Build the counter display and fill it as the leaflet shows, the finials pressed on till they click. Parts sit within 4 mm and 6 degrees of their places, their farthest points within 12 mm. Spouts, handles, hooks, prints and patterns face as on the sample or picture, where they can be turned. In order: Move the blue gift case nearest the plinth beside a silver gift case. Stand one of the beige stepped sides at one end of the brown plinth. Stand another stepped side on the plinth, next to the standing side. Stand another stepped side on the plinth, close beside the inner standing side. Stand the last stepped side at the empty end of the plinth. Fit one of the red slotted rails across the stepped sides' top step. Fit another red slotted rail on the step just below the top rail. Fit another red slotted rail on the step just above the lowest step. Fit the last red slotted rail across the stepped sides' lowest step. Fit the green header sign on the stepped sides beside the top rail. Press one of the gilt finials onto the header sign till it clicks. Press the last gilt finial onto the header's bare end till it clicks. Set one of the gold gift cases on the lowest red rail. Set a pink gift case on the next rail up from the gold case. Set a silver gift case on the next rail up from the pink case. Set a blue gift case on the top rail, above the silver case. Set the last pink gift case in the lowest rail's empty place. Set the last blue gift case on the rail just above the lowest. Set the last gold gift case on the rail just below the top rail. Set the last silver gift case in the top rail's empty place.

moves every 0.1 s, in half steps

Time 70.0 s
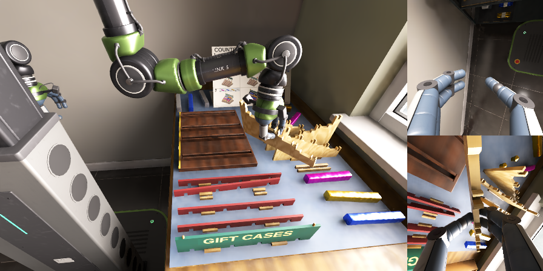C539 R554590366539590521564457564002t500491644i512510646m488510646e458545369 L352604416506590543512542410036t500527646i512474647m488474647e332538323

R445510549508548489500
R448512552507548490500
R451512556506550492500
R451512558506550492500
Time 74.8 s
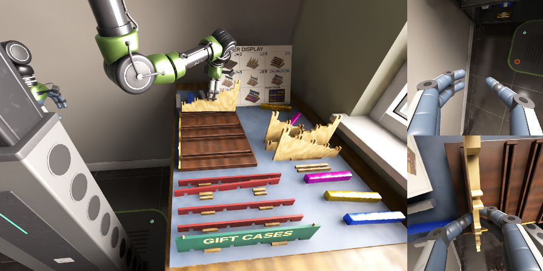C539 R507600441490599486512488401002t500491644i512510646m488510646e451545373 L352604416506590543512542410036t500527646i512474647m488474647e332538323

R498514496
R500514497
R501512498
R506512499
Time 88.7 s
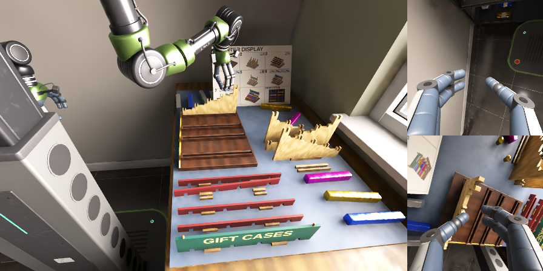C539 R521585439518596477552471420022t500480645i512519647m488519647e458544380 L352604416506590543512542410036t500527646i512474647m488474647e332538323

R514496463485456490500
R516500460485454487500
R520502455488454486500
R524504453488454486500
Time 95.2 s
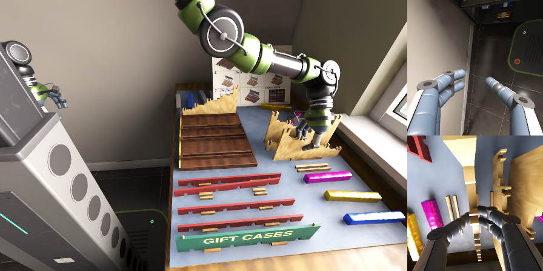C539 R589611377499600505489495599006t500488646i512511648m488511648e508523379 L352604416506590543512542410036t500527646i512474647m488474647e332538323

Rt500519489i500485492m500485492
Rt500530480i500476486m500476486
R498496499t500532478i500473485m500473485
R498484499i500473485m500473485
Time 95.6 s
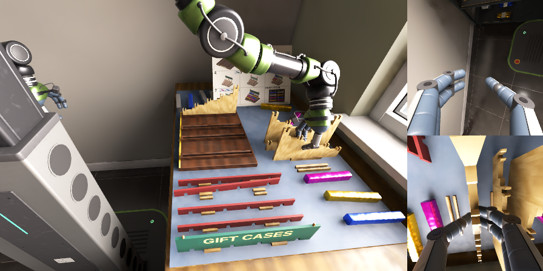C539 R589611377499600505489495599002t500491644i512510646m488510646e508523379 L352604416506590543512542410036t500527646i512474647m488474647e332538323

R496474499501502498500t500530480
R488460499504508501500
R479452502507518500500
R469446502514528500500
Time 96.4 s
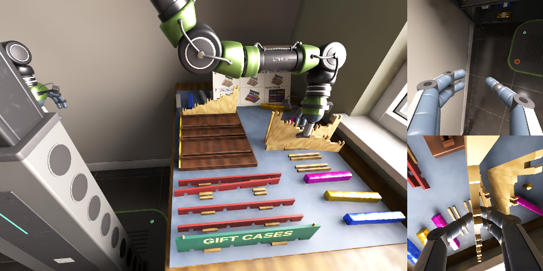C539 R580598379505598519517481597002t500491644i512510646m488510646e496532376 L352604416506590543512542410036t500527646i512474647m488474647e332538323

R447472502522544493500
R447478502522546493500
R447482502520546492500
R447488502519546491500
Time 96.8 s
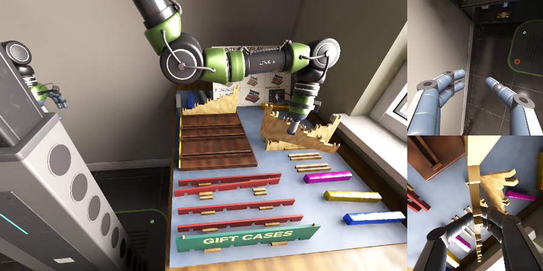C539 R572595379515595528540469586002t500491644i512510646m488510646e486537373 L352604416506590543512542410036t500527646i512474647m488474647e332538323

R447492502517546490500
R446494503515546489500
R448496505514546488500
R448498505514546488500
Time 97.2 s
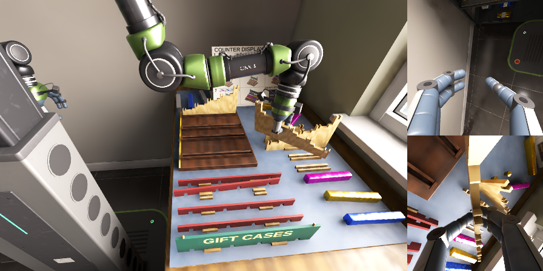C539 R565594380527592530556460572002t500491644i512510646m488510646e474542371 L352604416506590543512542410036t500527646i512474647m488474647e332538323

R449498506513548489500
R451500507510548490500
R453500511509548491500
R455502515506550492500
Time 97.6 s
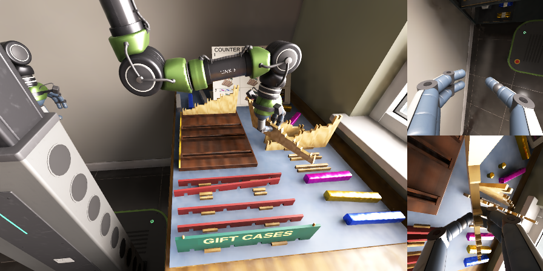C539 R558594381540588526571453553002t500491644i512510646m488510646e462544370 L352604416506590543512542410036t500527646i512474647m488474647e331538323

R457502516506550492500
R457502519506550495500
R459500520505550496500
R459500523504550498500
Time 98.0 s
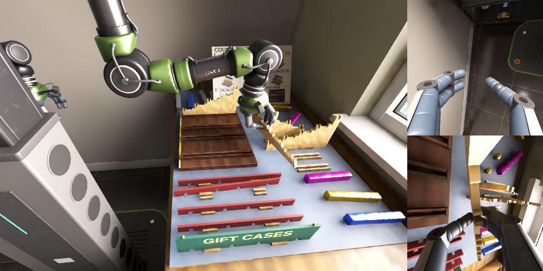C539 R550595384549586515581448527002t500491644i512510646m488510646e453545370 L352604416506590543512542410036t500527646i512474647m488474647e332538323

R463502525503550500500
R463502528502550501500
R465502529503550502500
R465502532502550504500t500529481i500472484m500472484
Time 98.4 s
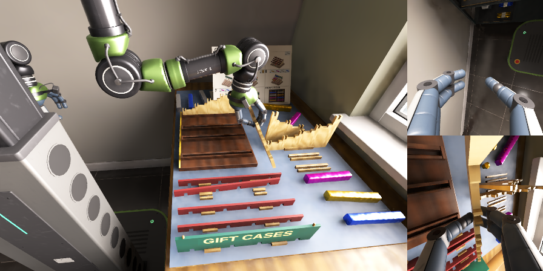C539 R545595388551586501586449502002t500491644i512510646m488510646e448546370 L352604416506590543512542410036t500527646i512474647m488474647e332538323

R468502531504550505500
R468500534503550507500
R468500534504550508500
R468498534503548510500
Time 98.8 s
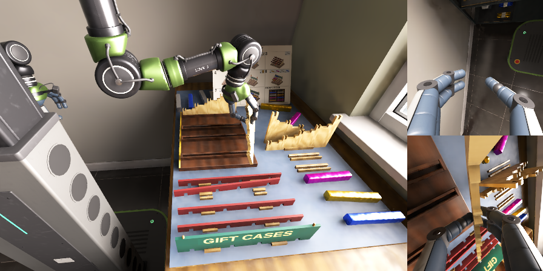C539 R539596393547588488585452477002t500491644i512510646m488510646e446546369 L352604416506590543512542410036t500527646i512474647m488474647e332538323

R470498535505548511500
R470496535506548512500
R471496534506550512500
R470494532506550512500
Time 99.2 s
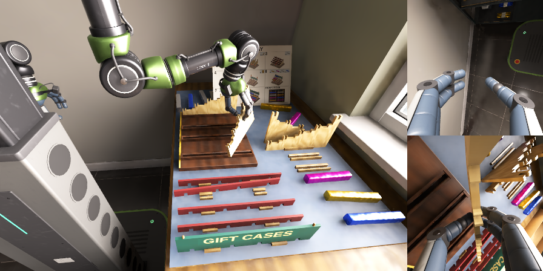C539 R535596398538590480579457456002t500491644i512510646m488510646e448546370 L352604416506590543512542410036t500527646i512474647m488474647e332538323

R470492532508548513500
R470492532510548514500
R470492532511548513500
R470492532511548513500
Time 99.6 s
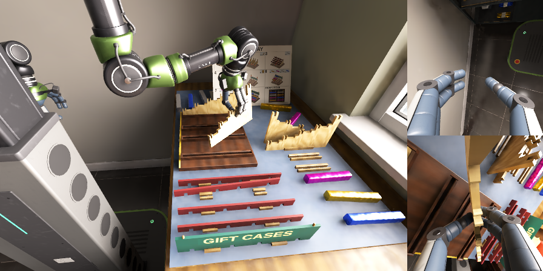C539 R529595404523594475565466432002t500491644i512510646m488510646e450545371 L352604416506590543512542410036t500527646i512474647m488474647e332538323

R468492531511548513500
R469492530512548511500
R467492528514548512500
R467494528515546510500
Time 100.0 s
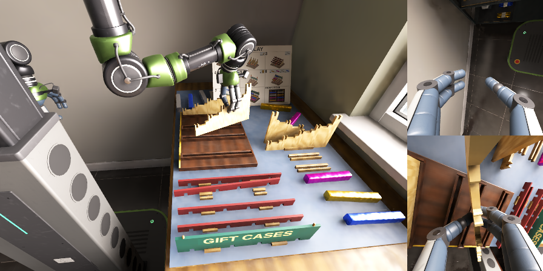C539 R524594409510597477546475415002t500491644i512510646m488510646e449545371 L352604416506590543512542410036t500527646i512474647m488474647e332538323

R466494530516546509500
R465498529514546508500
R466502527515546506500
R469508522514542505500
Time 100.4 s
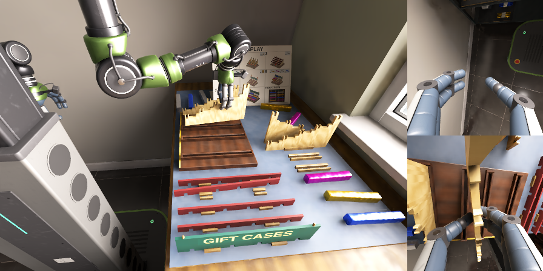C539 R519594414502598482526483405002t500491644i512510646m488510646e446546369 L352604416506590543512542410036t500527646i512474647m488474647e332538323

R477516518512534504500
R484524513508522503500
R491526506t500529483
R494520501
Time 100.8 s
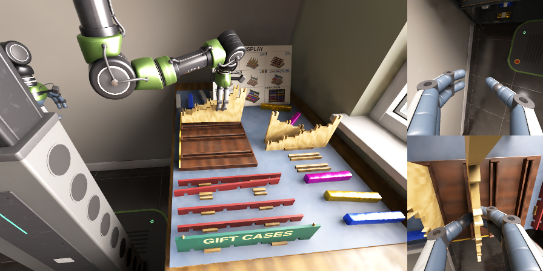C539 R516598417497599488511488401002t500491644i512510646m488510646e443545367 L352604416506590543512542410036t500527646i512474647m488474647e332538323

R498512499500502500500
hold
hold
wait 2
R500502500
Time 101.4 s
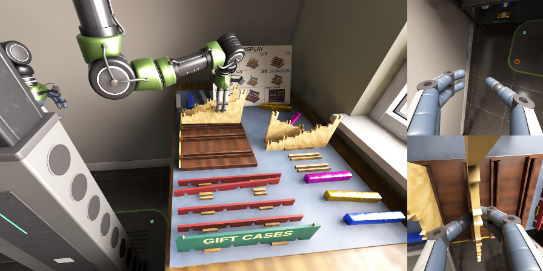C539 R516599416497599487511488401002t500491644i512510646m488510646e442545367 L352604416506590543512542410036t500527646i512474647m488474647e332538323

R502508501503502500500
R502512501
R502512501
R501514498
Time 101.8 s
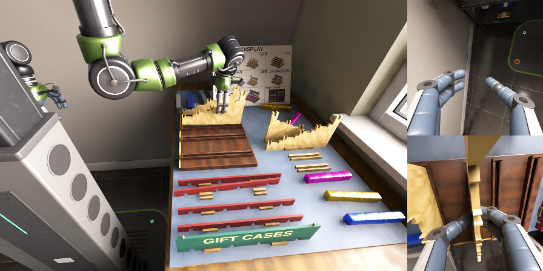C539 R516600417497599488510489401002t500491644i512510646m488510646e442545367 L352604416506590543512542410036t500527646i512474647m488474647e332538323

R501514498
R501512498
R503512500
R503512500
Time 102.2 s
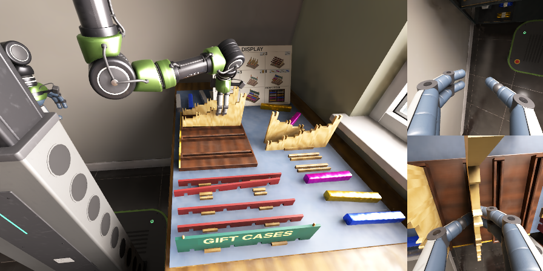C539 R516603417497599489510489401002t500491644i512510646m488510646e443545367 L352604416506590543512542410036t500527646i512474647m488474647e332538323

R504514498
R503514500
R503516500
R503520500
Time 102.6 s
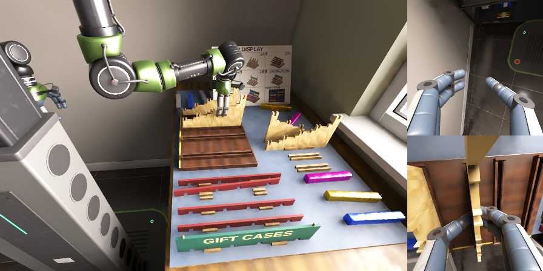C539 R517604417497599489510489401002t500491644i512510646m488510646e443545368 L351604416507590543512542410036t500527646i512474647m488474647e332538323

R501522498
R498522499501500498500
R497518498501500496500
R497516498500500493500
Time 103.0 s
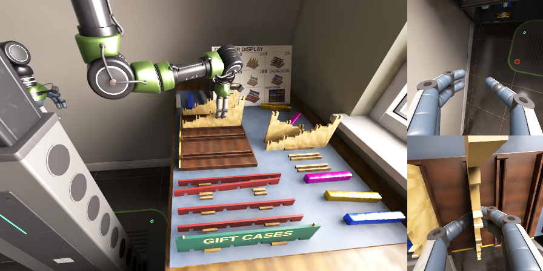C539 R516606417498599489510489401002t500491644i512510646m488510646e442545367 L351604416507590543512542410036t500527646i512474647m488474647e332538323

R494516498500500493500
R491518499500500493500
hold
Rt500530479i500473485m500473485
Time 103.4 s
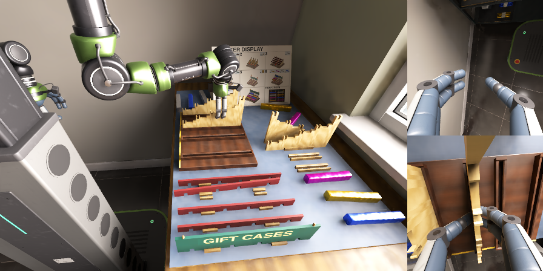C539 R516607417503599490509489401002t500491644i512510646m488510646e440545366 L351604415507590543512542410036t500527646i512474647m488474647e332538323

hold
hold
hold
R497506498500500500500
R498500499t500523487i500479490m500479490
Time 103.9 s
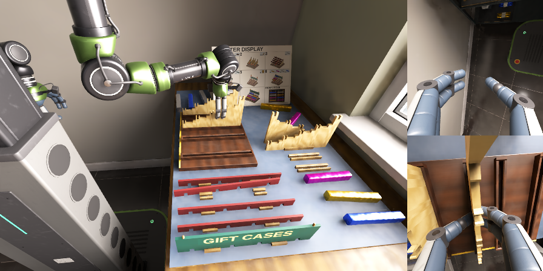C539 R516607417503599489509489401002t500491643i512510646m488510646e440545366 L351604416507590543512542410036t500527646i512474647m488474647e332538323

R498498499498500499500t500508496i500492497m500492497
Rt500499500i500501500m500501500
Rt500498500i500502500m500502500
Rt500498500i500503500m500503500
Rt500497500i500503500m500503500
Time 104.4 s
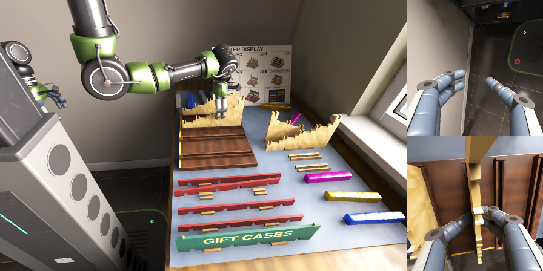C539 R516606417504599488509488401008t500488643i512513647m488513647e439545365 L352604416506590543512542410036t500527646i512474647m488474647e332539323

Rt500497500i500503500m500503500
R500500500i500504500m500503500
Rt500497501m500503500
Rt500497502
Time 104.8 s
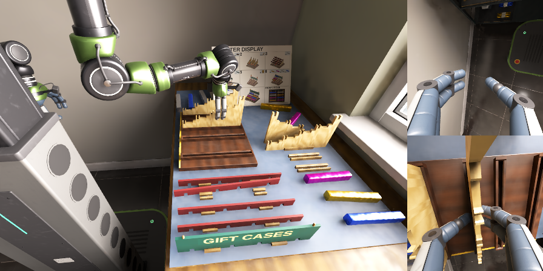C539 R516607417504599489509488401014t500486643i512516647m488516647e439545365 L352604416506590543512542410036t500527646i512474647m488474647e332538323

R500498500t500497502
R498488499t500497501
R500474497
R496450495501500498500
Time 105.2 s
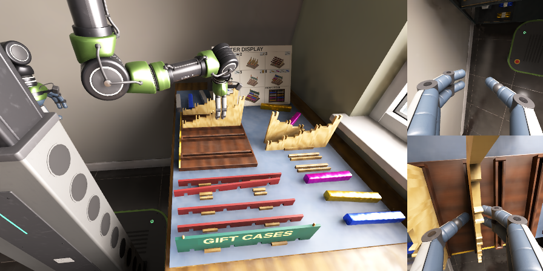C539 R516605417504599489509488401019t500482645i512518647m488518647e439545365 L352604416506590543512542410036t500527646i512474647m488474647e332538323

R495426494
R495398489503500495500
R503382482503500492500
R525384476504500491500
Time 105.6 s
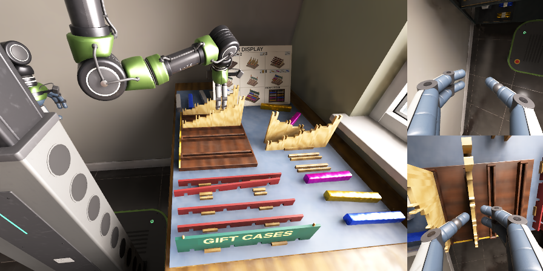C539 R515591416506599490509490401020t500481645i512518647m488518647e437545365 L352604416506590543512542410036t500527646i512474647m488474647e332538323

R554400472505500489500t500499500i500501500m500501500
R590424471504500488500
R617446470504500488500
R632468469503500490500
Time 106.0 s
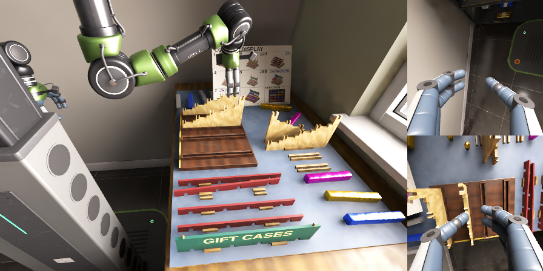C539 R527577411513599493508492401021t500480645i512519647m488519647e445545369 L351604416507590543512542410036t500527646i512474647m488474647e332538323

R640482469503500490500
R642494469503500490500
R641502468501500488500
R640510469502500487500
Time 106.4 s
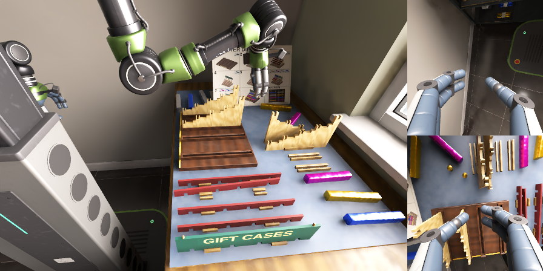C539 R550575407518598494508493401021t500480645i512519647m488519647e462544373 L352604416506590543512542410036t500527646i512474647m488474647e332538323

R638516468502498487500
R636524467502498487500
R635528466504498488500
R634532463502500487500
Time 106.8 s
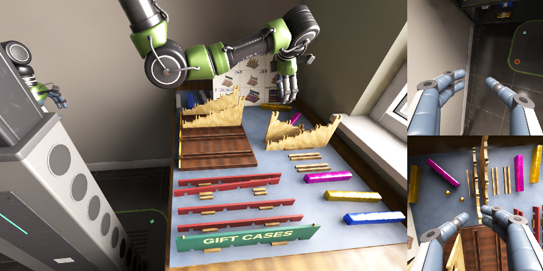C539 R570578403523597496508494401021t500480645i512519647m488519647e478540374 L352604416507590543512542410036t500527646i512474647m488474647e332538323

R634536463502500487500
R630540462502498487500
R624542463502498487500
R608546466502498487500
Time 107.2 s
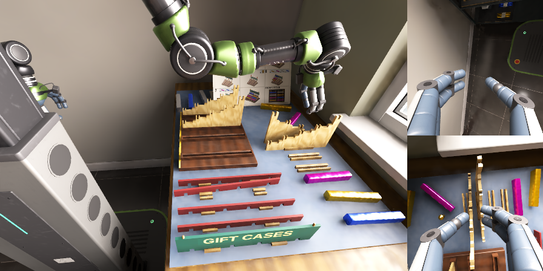C539 R595585397530595498509495401021t500480645i512519647m488519647e494533373 L352604416507590543512542410036t500527646i512474647m488474647e332538323

R587546471
R556544481
R527536490501500496500
R508524496
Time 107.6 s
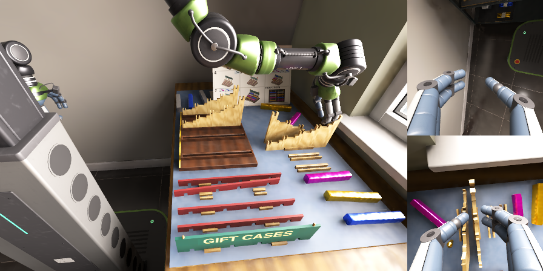C539 R607593393534594498509495401021t500480645i512519647m488519647e504526372 L352604416506590543512542410036t500527646i512474647m488474647e332538323

hold
R498502499
hold
hold
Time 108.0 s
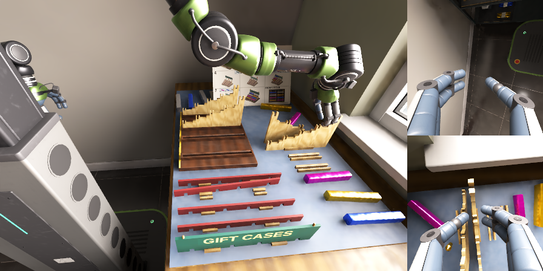C539 R607594393535594498509495400021t500480645i512519647m488519647e505526372 L352604416506590543512542410036t500527646i512474647m488474647e332538323

R498506499
R497514500
R497528500
R496538502
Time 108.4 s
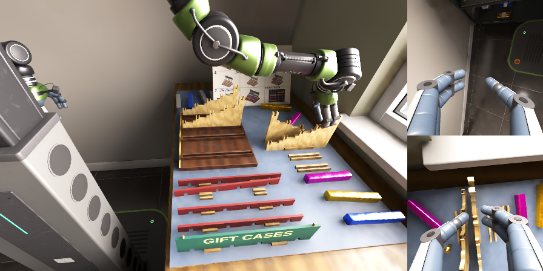C539 R608597393535594498509495400021t500480645i512519647m488519647e505526372 L352604416506590543512542410036t500527646i512474647m488474647e332538323

R497544500
R497544500
R497536500
R498528499
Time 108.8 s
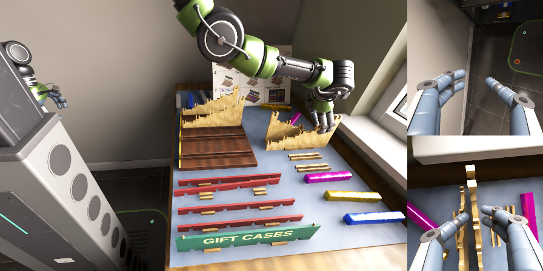C539 R608604394535594498509495400021t500480645i512519647m488519647e508524373 L352604416506590543512542410036t500527646i512474647m488474647e332538323

hold
R497508498
hold
Rt500504500i500495500m500496500
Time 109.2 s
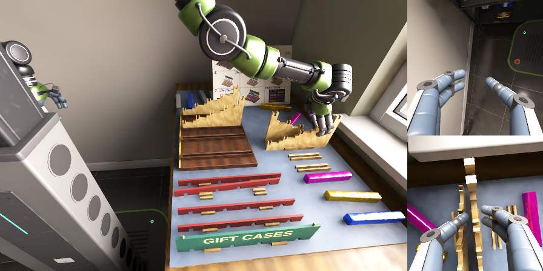C539 R607606393535594498509495400021t500480645i512519647m488519647e509523373 L352604416506590543512542410036t500527646i512474647m488474647e332538323

Rm500495500
Rt500505500i500495500m500495500
Rt500505500i500495500m500495500
Rt500505500i500495500m500495500
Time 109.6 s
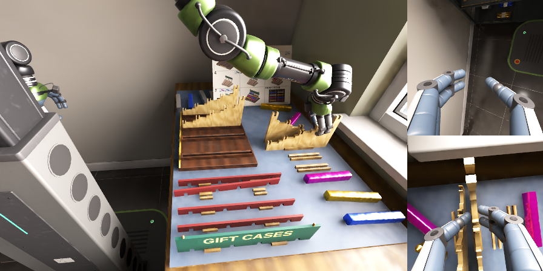C539 R607606393535594498509495400009t500486645i512512647m488513647e509523373 L352604416506590543512542410036t500527646i512474647m488474647e332538323

Rt500505500i500494500m500495500
Rt500500501i500494500m500494500
Rt500506497i500494497m500494497
Rt500520489i500485492m500485492
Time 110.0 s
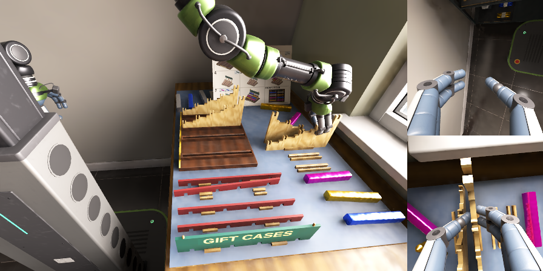C539 R607606393535594498509495400005t500487646i512509647m488509647e509523373 L352604416506590543512542410036t500527646i512474647m488474647e332538323

Rt500532480i500477487m500477487
R498494499t500533477i500474485m500475485
R497486500t500532479m500474486
R496474499
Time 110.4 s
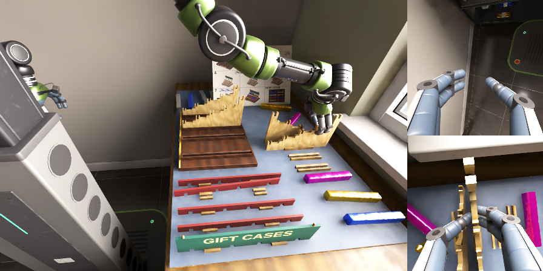C539 R607606393535594498509495400002t500490644i512509646m488509646e508523373 L352604416506590543512542410036t500527646i512474647m488474647e332538323

R481458496t500531480
R460444491498500499500
R429436486497502500500
R403432480494504501500
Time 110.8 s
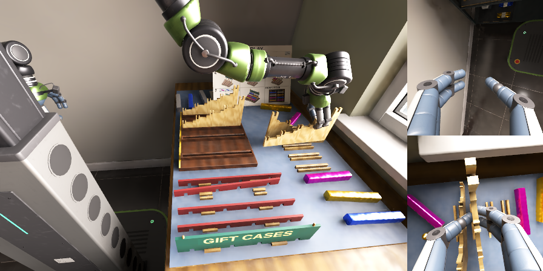C539 R601597392535594497508494401002t500490644i512509646m488509646e499530372 L352604416506590543512542410036t500527646i512474647m488474647e332538323

R383436478494506501500
R374440477494506501500
R367448479494506501500
R366454481
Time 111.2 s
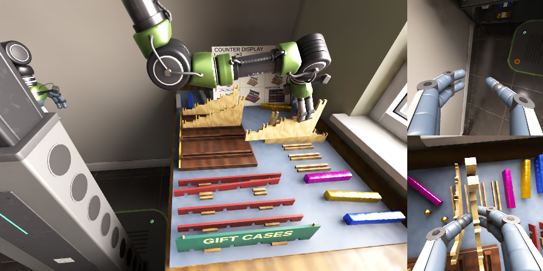C539 R581588388535594493505491401002t500490644i512509646m488509646e479540371 L352604416506590543512542410036t500527646i512474647m488474647e332538323

R364460487495504504500
R363468493
R360478501495502504500
R358488510
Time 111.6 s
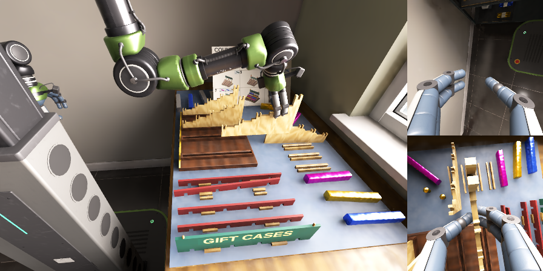C539 R559583387534594491504489401002t500490644i512509646m488509646e459545370 L352604416506590543512542410036t500527646i512474647m488474647e331538323

R361498523
R364508533498498503500
R373518547
R385528555500496503500m500473485
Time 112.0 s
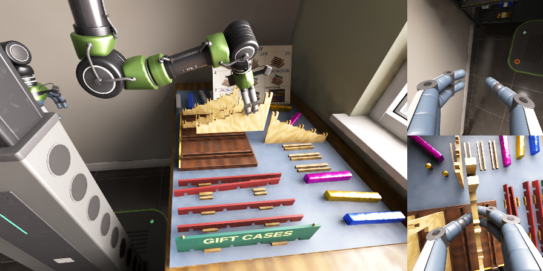C539 R537585393533594490505488401002t500490644i512509646m488509646e438545368 L352604416506590543512542410036t500527646i512474647m488474647e331538323

R406536553
R429542545503496502500
R456542530
R478538517
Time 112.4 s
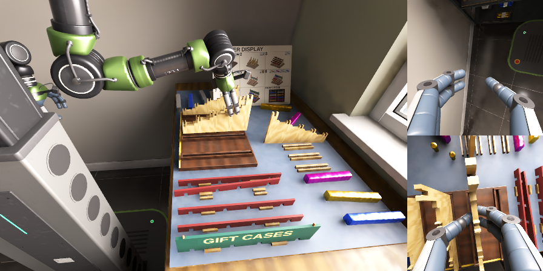C539 R526591399532594491506489401002t500490644i512509646m488509646e427543364 L352604416506590543512542410036t500527646i512474647m488474647e332538323

R491526506
hold
hold
hold
R498498499499500502500
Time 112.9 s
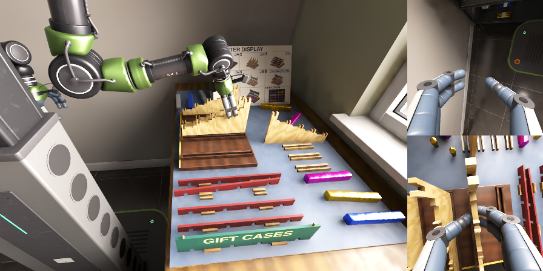C539 R525594400532594492507489401002t500490644i512509646m488509646e426543364 L352604416506590543512542410036t500527646i512474647m488474647e332538323

hold
hold
hold
R501502498t500530481m500473484
R503506500500502503500
